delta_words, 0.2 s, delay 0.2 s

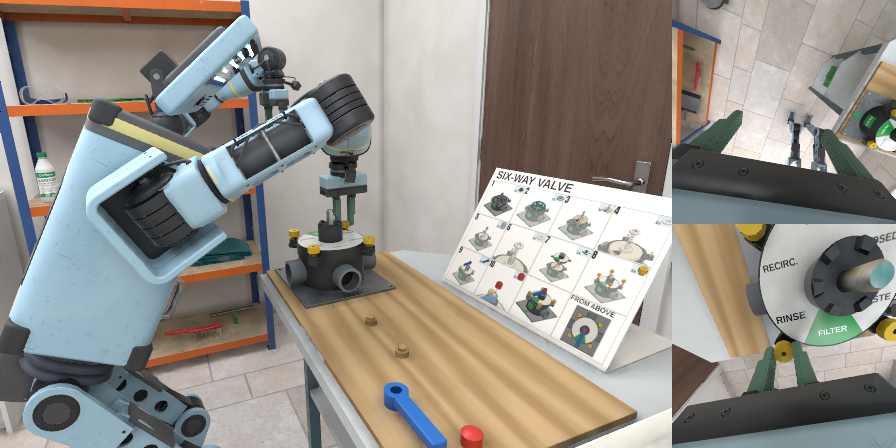R 12 307 1091, 0 100 1, -91 0 -41, 24. L -188 96 1413, 0 100 0, 48 0 -88, 110. Base. Camera 442, -1 28 96, 100 3 0

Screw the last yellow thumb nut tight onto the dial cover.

R right 1 down 4 near 1 cw 3 close 24 L right 1 down 1 tipaway 0 B500500500
